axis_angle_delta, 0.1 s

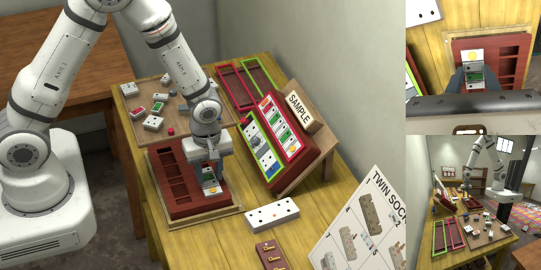R 458 -20 80, 0 0 -100, -100 -1 0, 37. Base. Camera 177 -1162 1225, 18 74 -65, 96 -28 -6

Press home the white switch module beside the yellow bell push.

position: 0.0 0.0 -0.7; rotation: -0.57 0.41 0.71 0.7
base: 0.0 0.0 0.0
